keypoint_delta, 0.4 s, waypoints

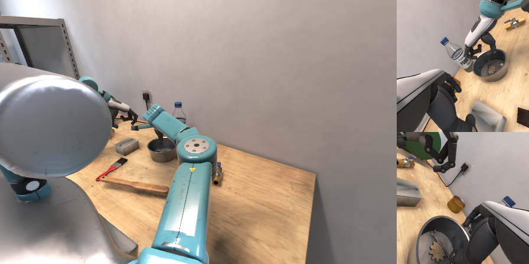R -163 410 748, 0 97 23, -1 -23 97, 20, tips 17 23 107, 17 70 108, 7 44 70. L -337 364 776, 0 100 0, -84 0 -54, 36, tips 15 -12 112, 15 -82 113, 6 -44 74. Camera 501, 0 45 89, 100 0 0

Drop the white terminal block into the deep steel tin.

R510468435501500496501498505t500499500i500501500m500500503 L500500500504500502496500497t500500499i500500499m500500499
